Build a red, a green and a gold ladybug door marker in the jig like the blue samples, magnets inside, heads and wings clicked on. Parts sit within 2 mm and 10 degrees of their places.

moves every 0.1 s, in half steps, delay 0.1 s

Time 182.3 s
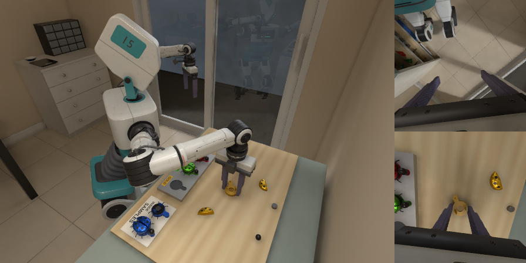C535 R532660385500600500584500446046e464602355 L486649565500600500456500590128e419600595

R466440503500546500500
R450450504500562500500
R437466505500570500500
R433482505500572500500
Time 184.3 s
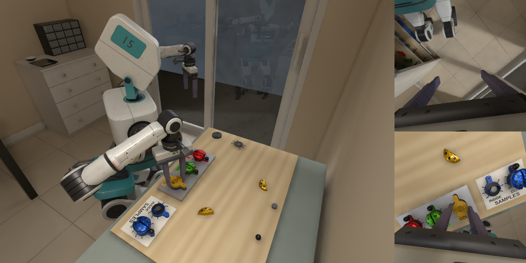C535 R480658390500600500411500454046e420617353 L486649565500600500456500590128e419600595

hold
hold
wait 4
R500502500
R498504500
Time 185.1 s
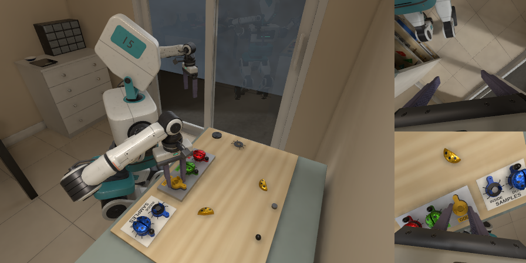C535 R480659390500600500411500454046e420617353 L486649565500600500456500590128e419600595

R500508500
R500512500
R500512500
R500510500
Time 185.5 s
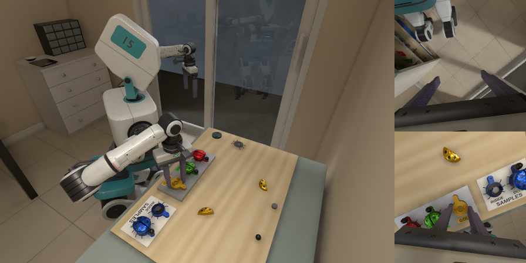C535 R480661390500600500411500454046e419618353 L486649565500600500456500590128e419600595

hold
hold
R500502500500500500511
hold
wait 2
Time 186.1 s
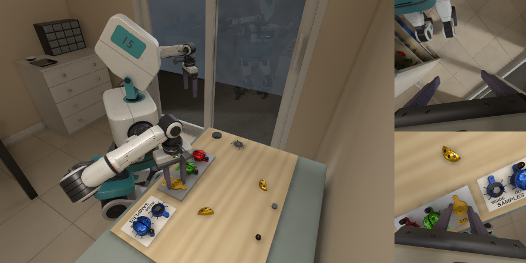C535 R480661390500600500411500454054e419618353 L486649565500600500456500590128e419600595

R500496500
R500476500
R506452498500498500500
R533440492500490500500
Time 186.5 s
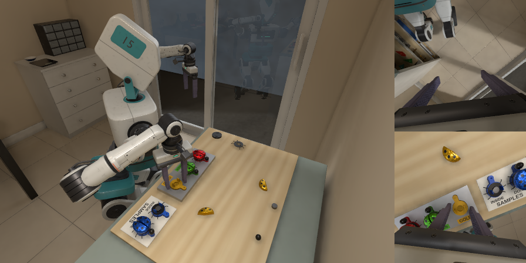C535 R480658390500600500411500454057e420616353 L486649565500600500456500590128e419600595

R565440485500480500481
R598458477502468502500e582446498
R618478473500460500500e579438510
R626492471500456498500e579438518
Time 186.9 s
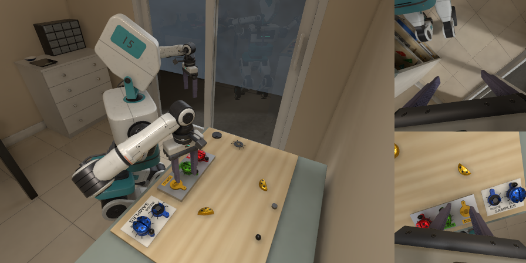C535 R496647386499600501421500438054e437605352 L486649565500600500456500590128e419600595

R627498469500452498500e581446522
R627500467498450498500e587458523
R627502469498450496500e592470525
R627502469498450496500e598482527
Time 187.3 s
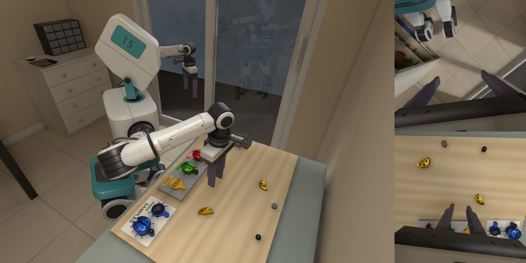C535 R523646380498600501448500415038e457595358 L486649565500600500456500590128e419600595

R627502469498450496500e602496530
R621504471500454496500
R612506472500460498500
R602512474498466498500
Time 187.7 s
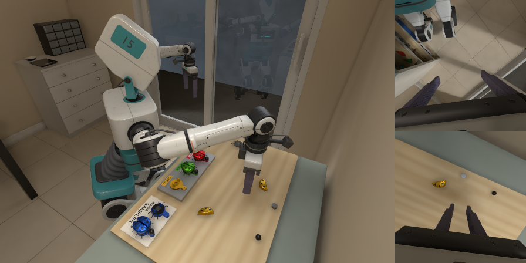C535 R549647374499600501480501402038e479595366 L486649565500600500456500590128e419600595

R594520477498472496500
R574526481498480496500
R547532487498486498500
R525528492498492498500
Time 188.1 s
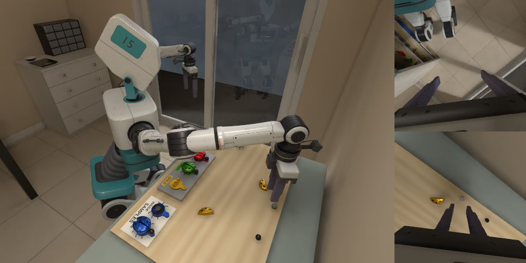C535 R566651369499600500499500400038e494597375 L486649565500600500456500590128e419600595

R510520497
R502510498
R500504500
hold
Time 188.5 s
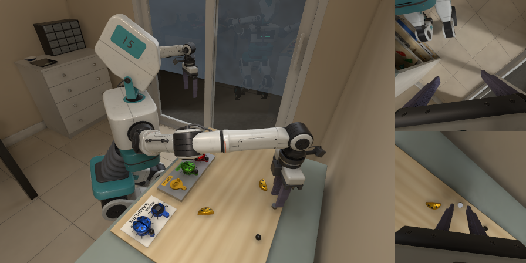C535 R568655369500600500501500400038e494598374 L486649565500600500456500590128e419600595

hold
R500502500
R500518500
R500534500
R500538500
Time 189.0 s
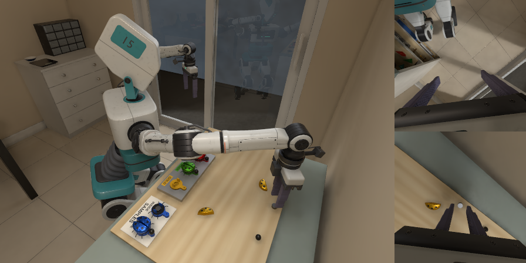C535 R568658369500600500501500400038e493600373 L486649565500600500456500590128e419600595

R500532500500500500462
R500518500
R500508500
hold
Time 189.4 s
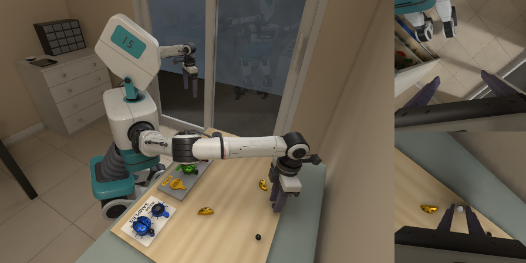C535 R568663369500600500501500400018e493601372 L486649565500600500456500590128e419600595

hold
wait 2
R500480500
R496456502500498500500
R475434506500490500500
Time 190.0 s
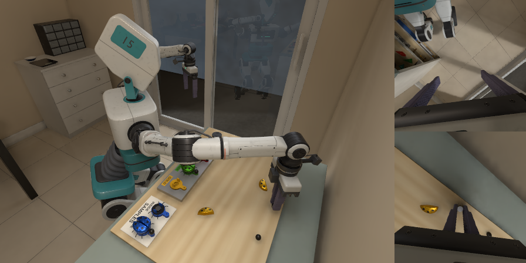C535 R568660369500600500501500400017e493599373 L486649565500600500456500590128e419600595

R451430510500482500500
R427446517500476500500
R408468523500470500500
R396484526500466502500e414506447
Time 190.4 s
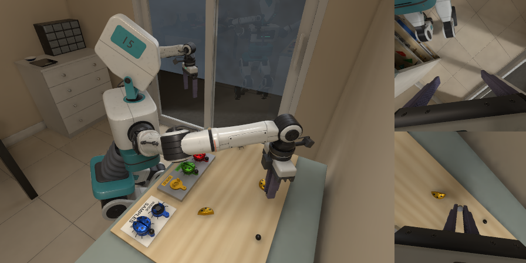C535 R556648372501600499516499401017e479597364 L486649565500600500456500590128e419600595

R390494526500462504500e406490465
R386500526502458504500e402490473
R384502527502458504500e410514469
R386500528502456504500e418530468
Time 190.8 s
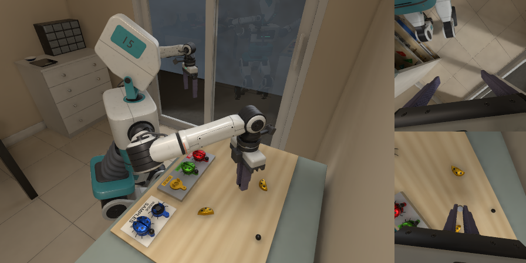C535 R532646377501600500544499410017e459598357 L486649565500600500456500590128e419600595

R388500528500456502500
R386500526500458502500
R386500528500458504500
R386502528502462504500
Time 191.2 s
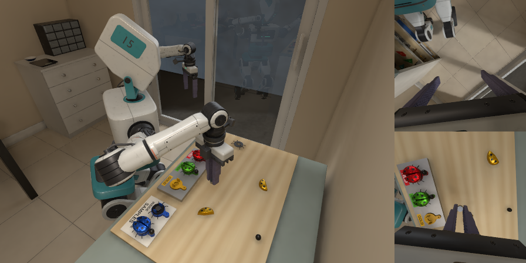C535 R508646383502600499570498429017e440604352 L486649565500600500456500590128e419600595

R386504528502466504500
R396510524502472504500
R414518520500478502500
R445526514500488502500
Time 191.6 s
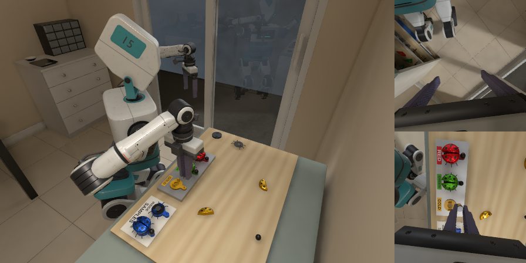C535 R485648389501600500585499447017e425613352 L486649565500600500456500590128e419600595

R475530506502494502500
R496524502
R500514500500500502500
R500506500
